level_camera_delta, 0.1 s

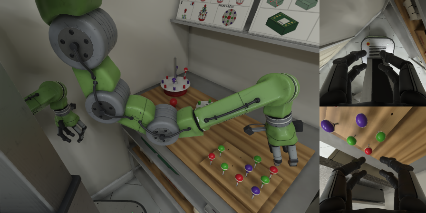R 355 482 357, 33 94 -7, 23 -1 97, 32, tips 18 -24 147, 18 24 147, -18 24 147, -18 -24 146. L -427 594 582, 0 100 0, 100 0 -5, 29, tips 18 23 147, 18 -22 146, -18 -22 146, -18 22 146. Base. Camera 619, -3 60 80, 100 6 0

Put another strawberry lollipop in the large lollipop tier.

R504511485500502500500t500500500i500500500m500499500r500500500 L500500500500500500501t500501500i500500501m500500501r500500501 B500500500
